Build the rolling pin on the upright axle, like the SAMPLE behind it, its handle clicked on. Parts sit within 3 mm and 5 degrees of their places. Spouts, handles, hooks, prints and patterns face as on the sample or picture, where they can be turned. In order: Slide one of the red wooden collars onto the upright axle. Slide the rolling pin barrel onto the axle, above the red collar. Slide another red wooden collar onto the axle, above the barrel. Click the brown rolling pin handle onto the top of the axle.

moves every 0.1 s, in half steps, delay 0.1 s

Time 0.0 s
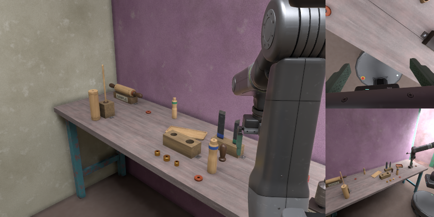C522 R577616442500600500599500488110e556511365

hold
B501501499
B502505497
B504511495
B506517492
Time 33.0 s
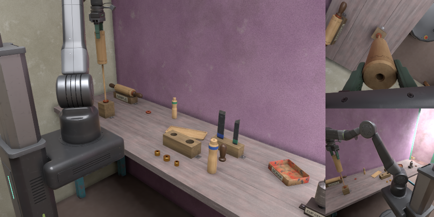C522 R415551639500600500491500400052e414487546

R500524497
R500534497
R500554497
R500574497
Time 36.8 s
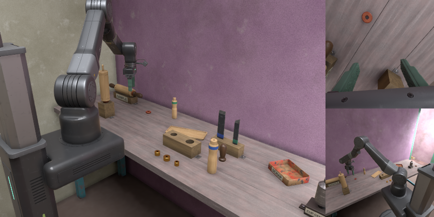C522 R457628643499600500491500400076e432511572

R574578512502500499500
R569578512
R562574510
R545560506
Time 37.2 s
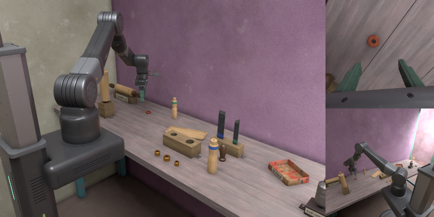C522 R472645646499600500491500400068e442526580

R527540503
R511518501
hold
hold
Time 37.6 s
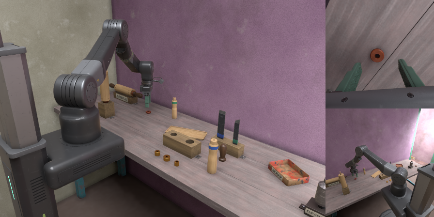C522 R478653647500600500491500400068e446535583

hold
hold
hold
R499498498
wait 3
R500518500500500500488
R501538504
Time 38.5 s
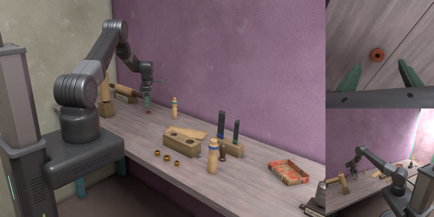C522 R478653647500600500491500400068e446535583

R501548504
R503546503
R501538502
R502528499
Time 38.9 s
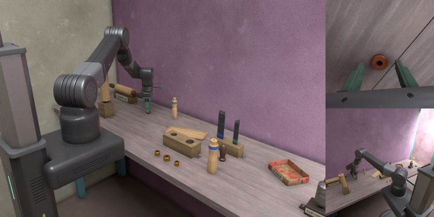C522 R478664649500600500491500400056e447543586

R500512497
R500502497
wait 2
R500498497500500500460
R500498497500500500460
R499498498500500500460
hold
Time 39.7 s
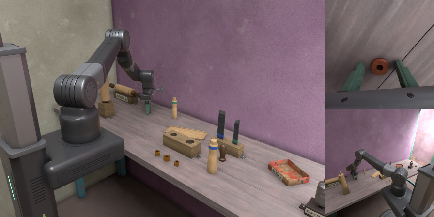C522 R478667649500600500491500400056e447546587

hold
R500498497502500499463
hold
R500498497500500500500
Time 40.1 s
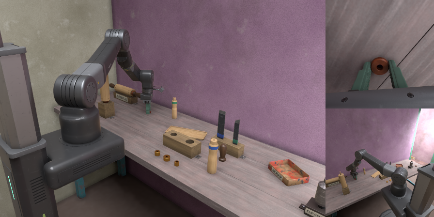C522 R478667649500600500491500400032e447546587

hold
hold
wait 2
R490472498
R480444496
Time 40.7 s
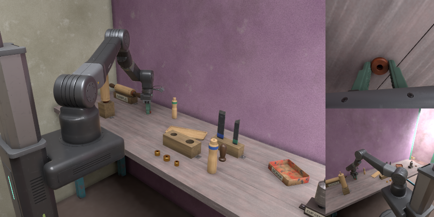C522 R478667649500600500491500400032e447546587

R469416492
R464404492
R459396493
R458396491
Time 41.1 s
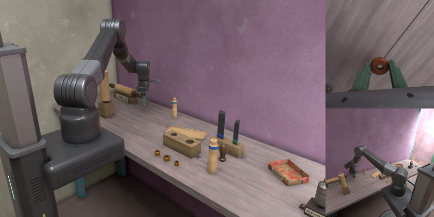C522 R472651648500600500491500400032e442532583

R457396490
R455396491
R454396492
R452398491
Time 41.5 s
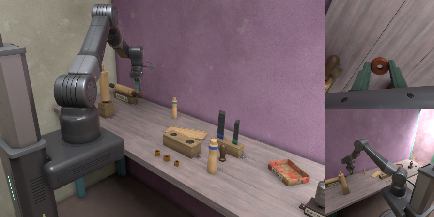C522 R462628646500600500491500400032e436516575

R450400491
R445402489
R440406489
R436410490
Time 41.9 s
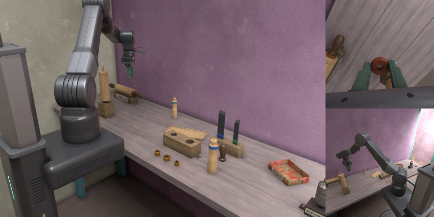C522 R451607645500600500491500400032e429504566

R429416488
R422424486
R415440484
R414456487
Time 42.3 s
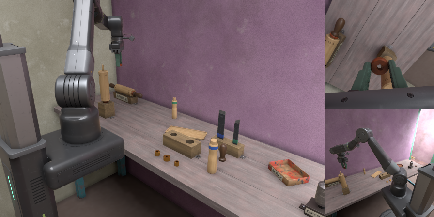C522 R436589643500600500491500400032e421495557

R431476488
R454490490
R478498493
R493498498
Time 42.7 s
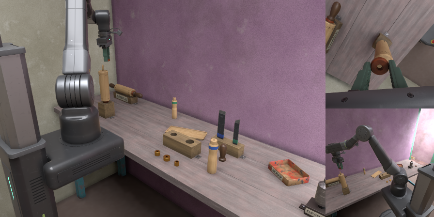C522 R421583640500600500491500400032e415492553

hold
hold
hold
hold
R482508492
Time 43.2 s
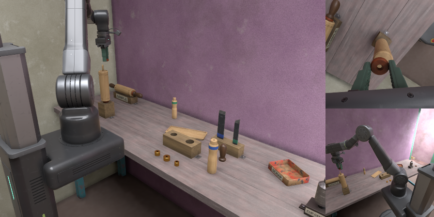C522 R420583641500600500491500400032e415492553

R468518488
R472522490
R489522494
R499522496
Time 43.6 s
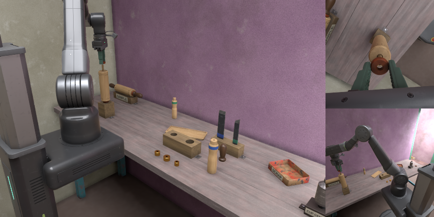C522 R415587639500600500491500400032e412493553

R500522497
R500526497
R500530497
R500528497
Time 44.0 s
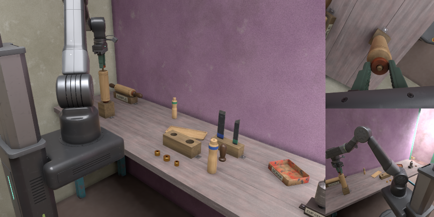C522 R415593639500600500491500400032e412494555

R500522497
R500512497
hold
hold
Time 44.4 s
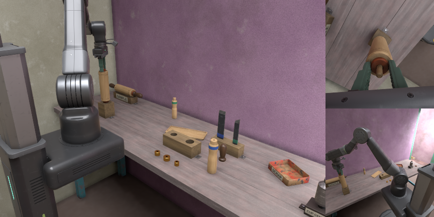C522 R415597639500600500491500400032e412495557

R500498497500500500524
hold
hold
hold
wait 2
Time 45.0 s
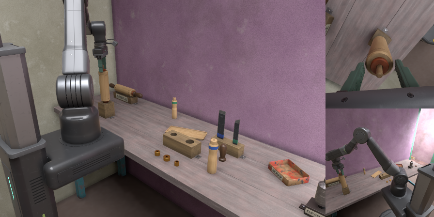C522 R415597639500600500491500400056e412496557

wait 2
R524486495
R549474489
R573470477
R586476462500498500500
R589490447500496500500
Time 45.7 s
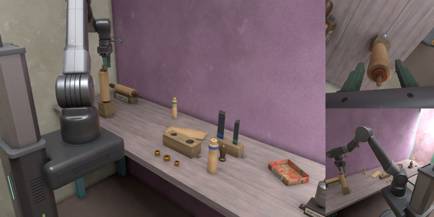C522 R424593637500600500491500400056e416493554

R584506435500494500500
R580514428500494500500
R579516426500494500510
R579516426502494499500
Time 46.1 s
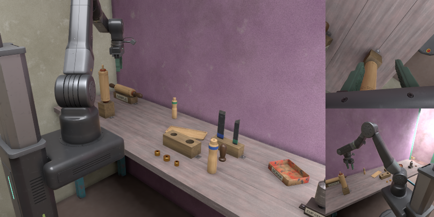C522 R443593624500600500495500400056e425487547

R582516426502494499500
R582516426499494498500
R579516426499494498500
R579518426500494500500
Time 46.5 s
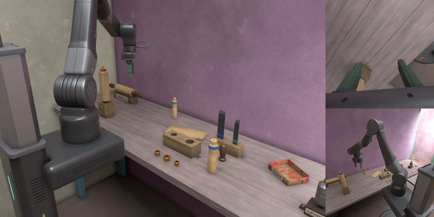C522 R461597608500600500500500400066e433483540

R579516426500494500500
R580516428500494500500
R579516426499494498500
R579518426499494498500
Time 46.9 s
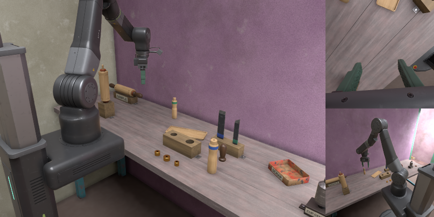C522 R478601593499600501505501400066e441481534

R579516426500494500500
R579516426500494500500
R579518426499494498500
R580518428499494498500
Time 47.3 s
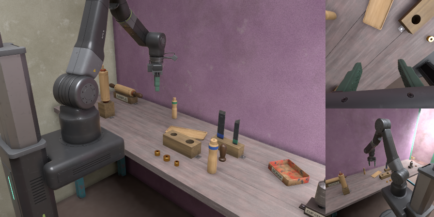C522 R496605577499600501509501400066e450481530

R579516429500494497500
R579516429500494497500
R577516427500494500500
R577518427500494500500
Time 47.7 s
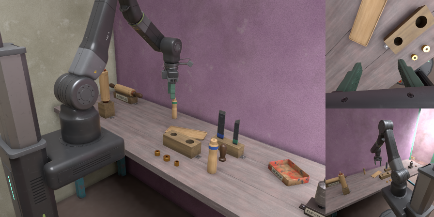C522 R513609562500600501514501401066e460483527

R577520427499494498500
R577524427499494498500
R579526429499494498500
R577528430500492500500
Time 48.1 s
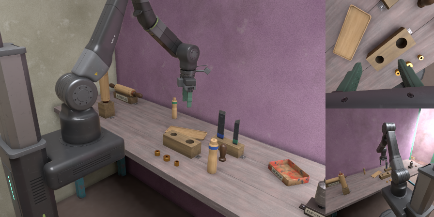C522 R531614546499600501519501402066e473487522

R574532430500492500500
R573536431499492498500
R573542434500494497500
R570548437
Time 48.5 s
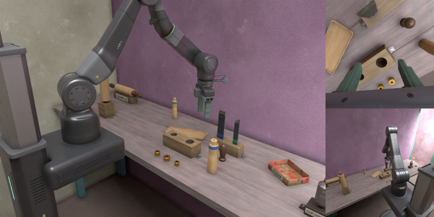C522 R548622531499600500525501403066e487495518

R565554441
R556562449
R547564457
R532552472
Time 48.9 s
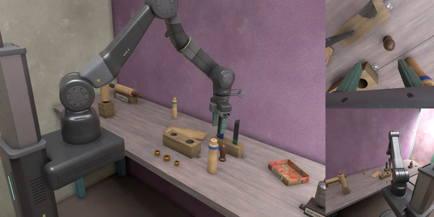C522 R562634518500600501526501403066e501506513

R517536486
R505518493
hold
hold
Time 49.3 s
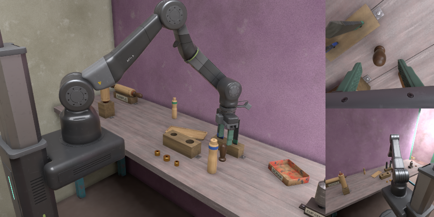C522 R567643514500600501526501403066e507513512

hold
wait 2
R497498503
hold
R497498503
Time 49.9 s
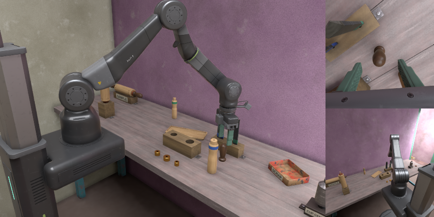C522 R567643514500600501526501403066e507513512

hold
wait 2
R494524500500500500488
R492552499
R493570501
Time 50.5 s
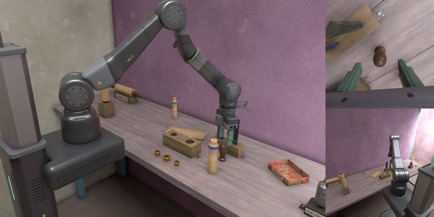C522 R567645514500600501526501403066e508514512

R497572500
R497558500
R497538500
R497518500
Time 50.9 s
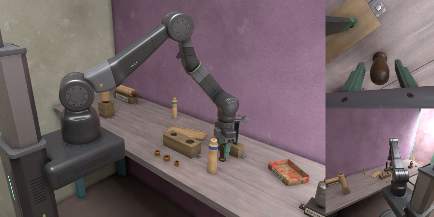C522 R567660514500600501526501403054e514524514

hold
hold
hold
R497498500500498500460
R498498501500498500460
